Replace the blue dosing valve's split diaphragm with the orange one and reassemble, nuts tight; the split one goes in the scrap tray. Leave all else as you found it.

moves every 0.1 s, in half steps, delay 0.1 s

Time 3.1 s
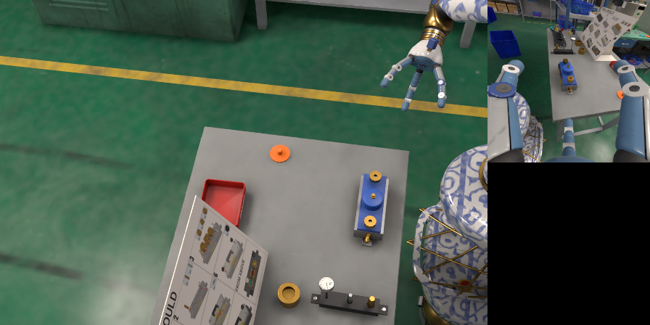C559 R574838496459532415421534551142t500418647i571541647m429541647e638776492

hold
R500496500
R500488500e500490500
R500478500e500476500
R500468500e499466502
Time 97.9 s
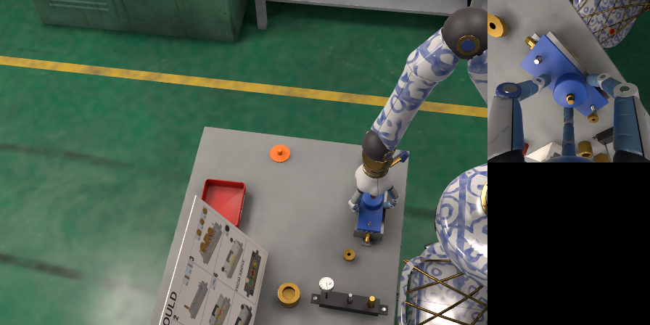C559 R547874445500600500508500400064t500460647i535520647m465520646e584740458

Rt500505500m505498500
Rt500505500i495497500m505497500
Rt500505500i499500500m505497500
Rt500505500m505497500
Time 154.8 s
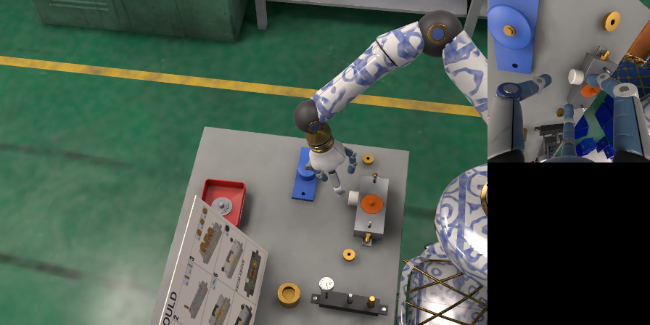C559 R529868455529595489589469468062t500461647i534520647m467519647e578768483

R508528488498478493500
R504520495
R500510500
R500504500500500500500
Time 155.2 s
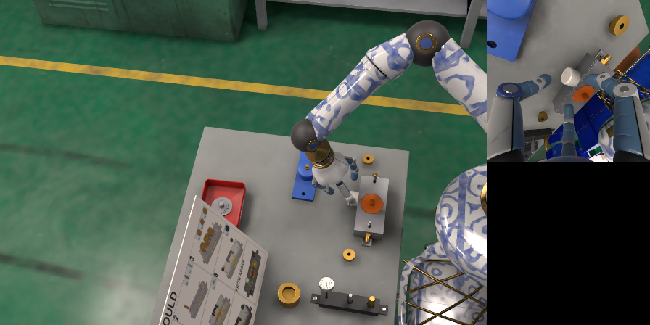C559 R532873452537593494592463486062t500461647i534520647m467519647e573773482

R500502500
hold
hold
hold
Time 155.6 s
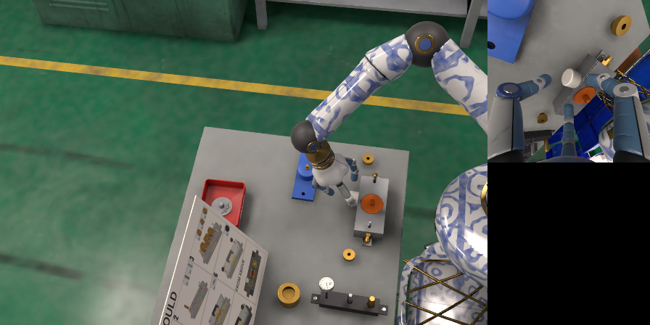C559 R531874452537593494592463486062t500461647i534520647m467519647e573773482

Rt500504502i498499500m501499500
hold
Rt500504502
Rt500504502
Rt500504502
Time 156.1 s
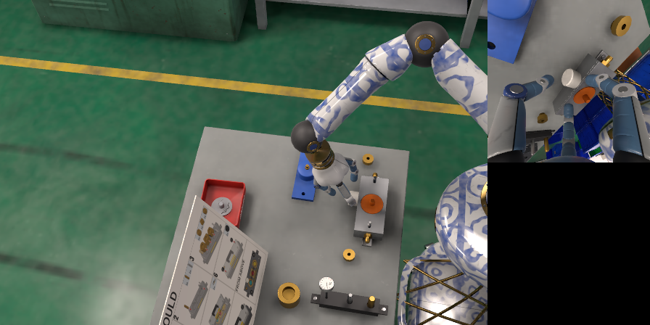C559 R532874452537593494592463486058t500465649i533519647m467519647e573773482

Rt500506501
Rt500508500
Rt500509499
Rt500509499
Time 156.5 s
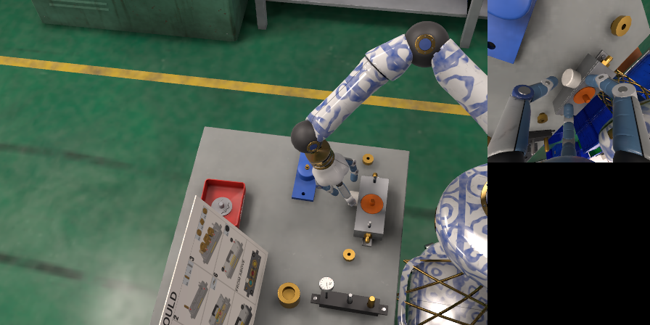C559 R532874452537593494592463486053t500472650i532519647m467519647e573773482

Rt500510498
Rt500510498
Rt500510497
Rt500506498
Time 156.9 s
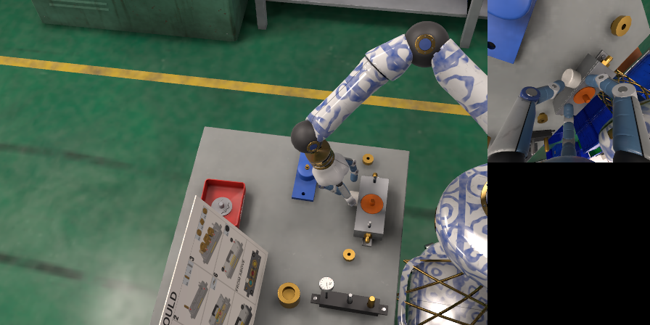C559 R532874452537593494592463486044t500485648i532519647m467519647e573773482

R504510501
R508520499500502500500
R508528499500504500500
R506532500500504500500
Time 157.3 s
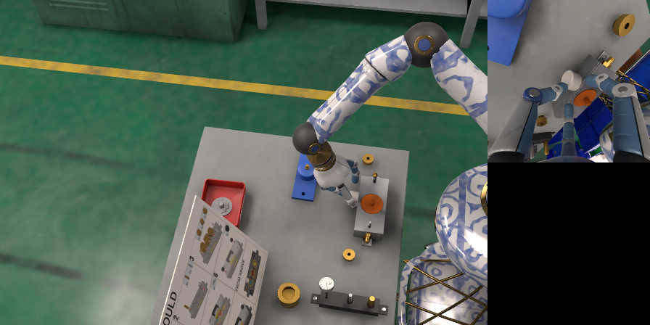C559 R533877452537593494592463486041t500490646i532519647m467519647e573774482

R504532501500504500500
R502528501500504500500
R500522500500504500500
R500520500
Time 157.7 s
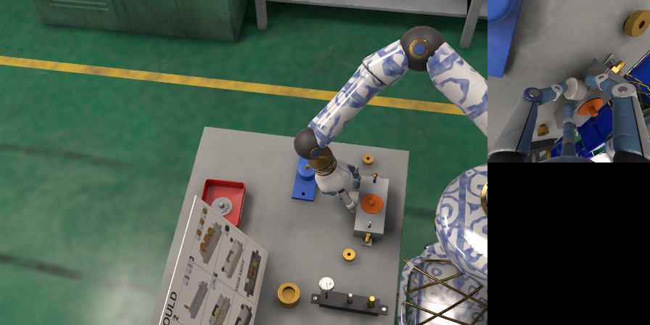C559 R533883452537593493591462483041t500490646i532519647m467518647e571778483

R500514500
R501510498
R501506498m500501500
hold
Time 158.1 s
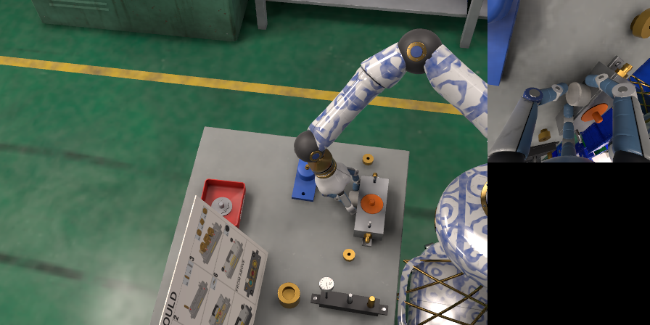C559 R533886452537593493591462482040t500491646i532519647m468518647e571780483

Rt500499501
Rm500502500
Rt500499501
hold
Rt500498502m499502501
Rt500496502
Rt500495502i496497500m503499501
Rt500493502i498498501m503499501
Rt500493503i498498501
Rt500492503i497498501m503500501
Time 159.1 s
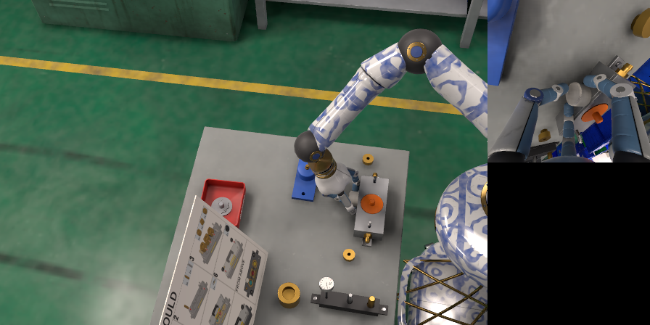C559 R533886452537593493591462482037t500491646i530517648m469517648e570780483

Ri496498500m503500501
Ri496498500m504499501
Ri495498499m504499500
Ri496498499
Rt500494503i496498499
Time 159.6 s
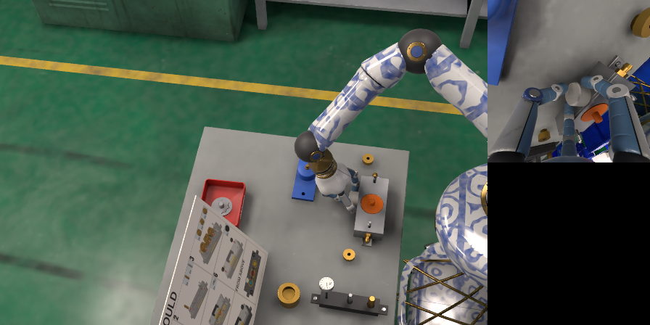C559 R533886452537593493591462482032t500490646i526515648m473517649e571780483

Ri496498500
Rt500495503i497498500
Ri497498500m501500500
Ri496498500
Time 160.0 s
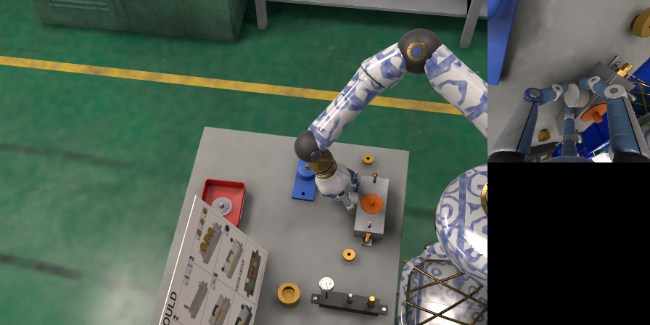C559 R533886452537593493591462482029t500490646i523513648m474516649e571780483

Ri495498499
R499498502i494498498m502499500
R497492500t500494502i494498498
R496484502t500495501i493498498
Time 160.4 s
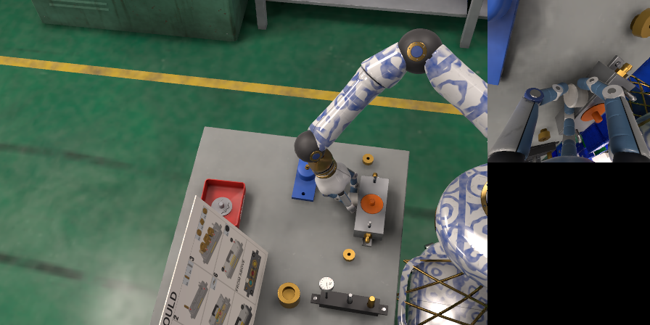C559 R533886452537593493591462482028t500490647i521512648m473517649e571780483

R494474500500502503500t500503498i497499499
R494466500502502507500i497499499
R496462502504504514500t500504499i496500499
R493460502505506522500i495501498
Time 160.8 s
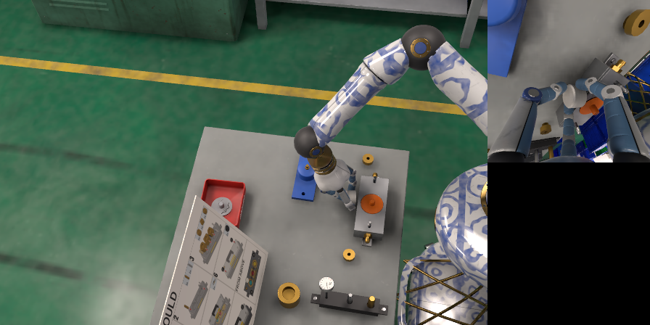C559 R532881452535594493592465481028t500489647i519510647m472516650e572776483

R490460499507506529500i494501498e544444504
R485466495507506532500i494501498
R481472492508508533500
R476480488508508533500
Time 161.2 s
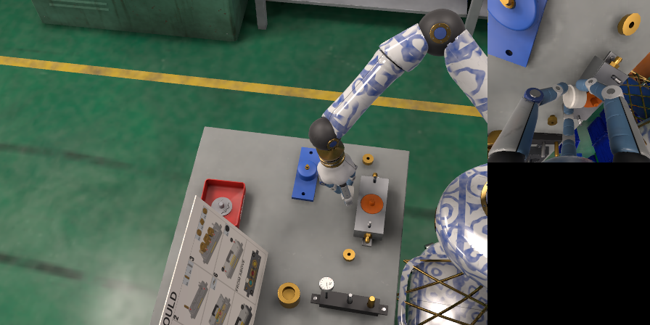C559 R529873452515599497596484476027t500490647i518511647m471517650e580765483

R476486485508508533500
R475492484508508533500
R473496485510508535500
R473496482511506533500
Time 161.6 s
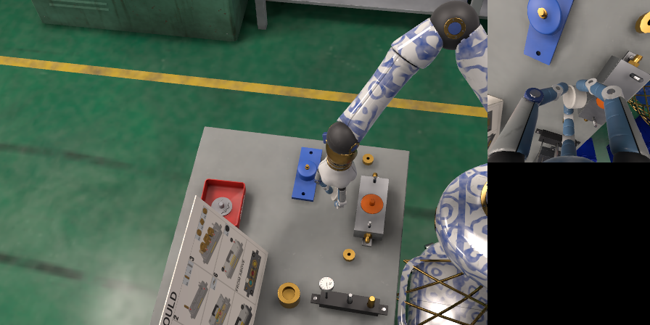C559 R523870449491600503595509470027t500490647i518512647m471517650e583755477

R476498482511506533500
R476498482512506532500e482478453
R476498482512508532500
R473500482512508532500
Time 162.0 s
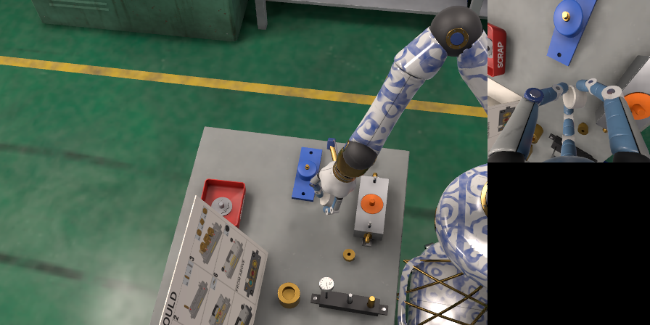C559 R517870446468594512588534468027t500490647i518512647m471517650e581748466

R473500482511506533500
R472500481513506534500
R472500481515508534500
R473504479515508534500
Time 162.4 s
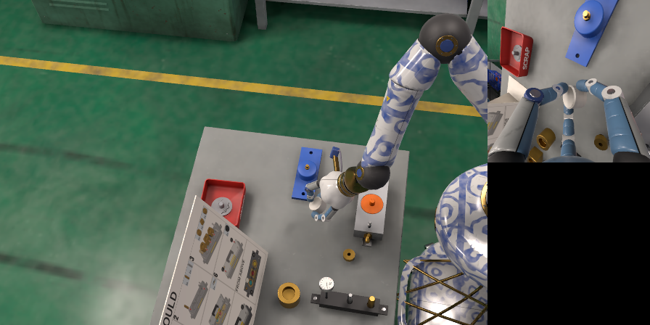C559 R511869443449583522576556467027t500490647i518512647m471517650e575752466

R473510482515508534500
R479518485515508531500
R485524487515508531500
R492530491515506526500
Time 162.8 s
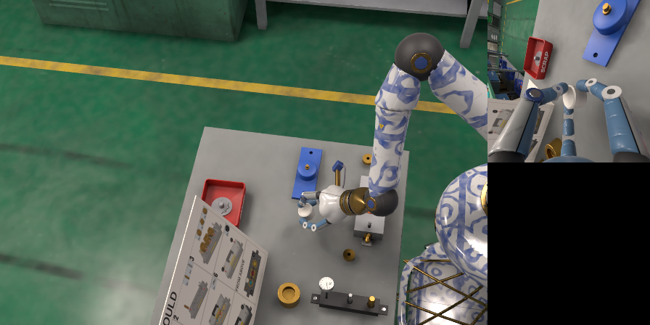C559 R505871439433566533559575470028t500490647i518512647m471517650e564764463

R497532495510504519500
R498526499507504511500
R500518500
R502510501
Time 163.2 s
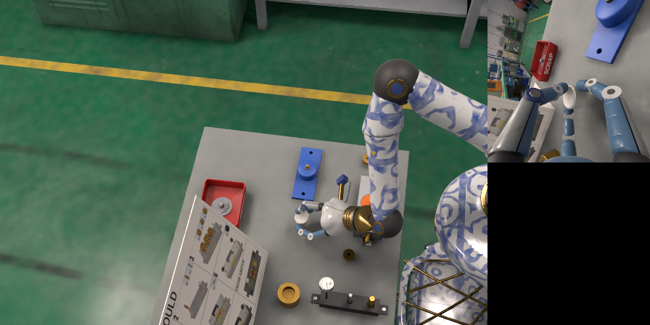C559 R504877438426554540547584474028t500490647i518512647m471517650e555776459

hold
R500502500
R500500500
hold
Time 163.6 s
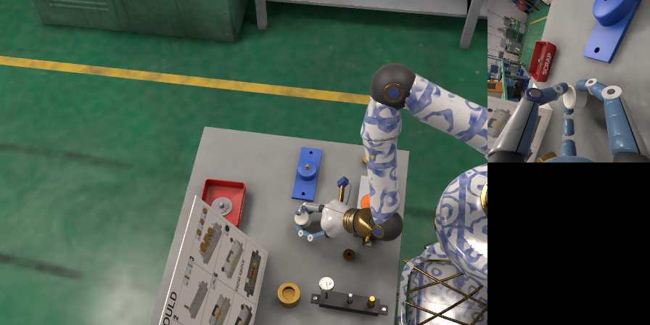C559 R504878438426553541547585475028t500490647i518512647m471517650e554778459

hold
R500504500502500501500
R500510500502500504500
R501514498503500505500
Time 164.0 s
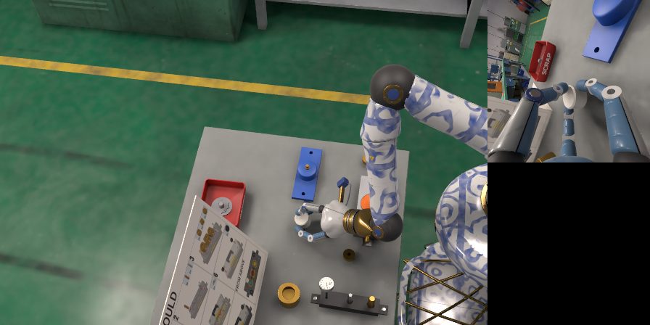C559 R504879438425552541546585475028t500490647i518512647m471517650e554779459

R503514500503500505500e490528499
R501512498502500507500
R501512498503500508500
R501510498
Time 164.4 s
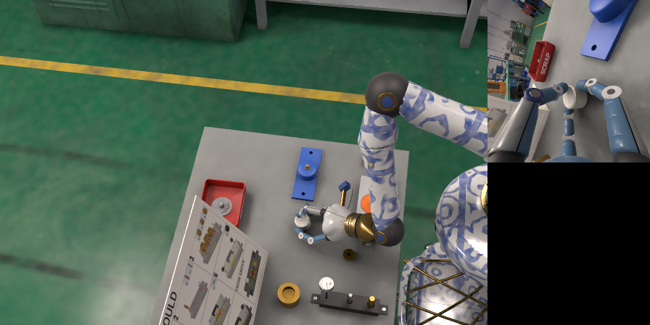C559 R504882438423548542542588477028t500490647i518512647m471517650e552784458

R502508501503500503500
R502506501
R500504500
hold
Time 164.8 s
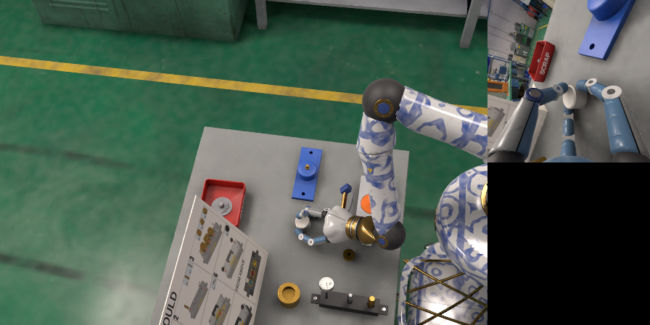C559 R504883438422546543540589478027t500490647i518512647m471516650e550787457

hold
Ri500499500m504499499
Rm501500500
Rt500499500i500501500m499500500
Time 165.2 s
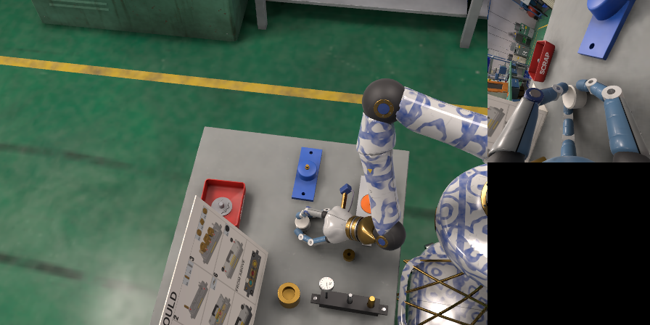C559 R504883438422546543540589478028t500490647i519512647m471516650e550787457

Rt500498500i500501500m498501500
Rt500497500i501502500m498502500
R498498499t500497500i502501500m498502500
Rt500493500i505503499m496503499
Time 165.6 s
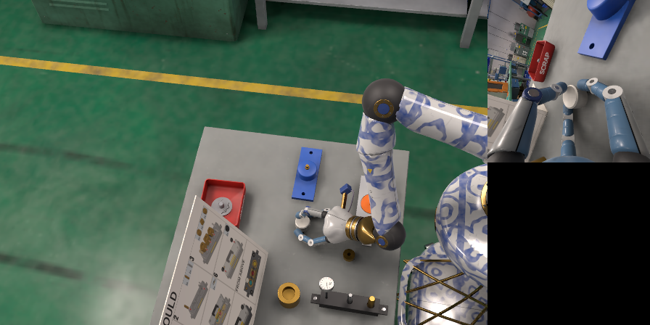C559 R504883438422546543540589478032t500488647i520513647m469517650e550787457

Rt500483500i509504500m494504498
Rt500480500i513506500m492506497
Rt500479500i516508500m488509497
Rt500485500m486510497
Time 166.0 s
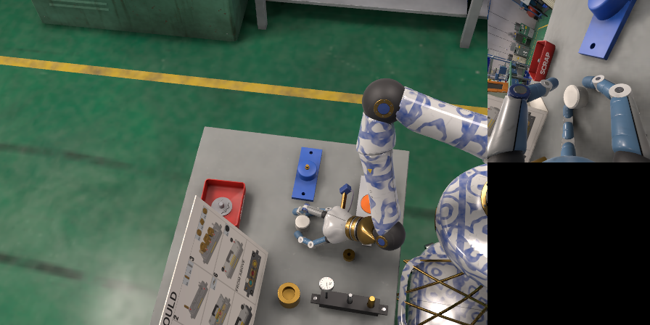C559 R504883438422546543540589478055t500470647i530518647m464519647e550787457

Ri506503500m487510498
Rm490510499
Ri501501500m492510500
Rm494510500
hold
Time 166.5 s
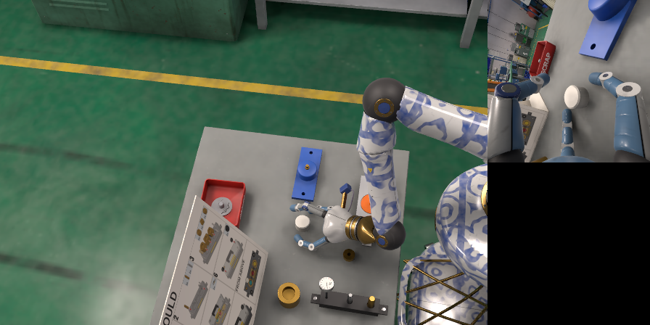C559 R504883438422546543540589478076t500458647i539522647m455523645e550787457

Ri501501500m495511501
R500502497
Rm495512501
Ri499500500
Ri498499500m496512501
R500504497i497499500m496513501
R498502496i498499500
hold
Rm495514500
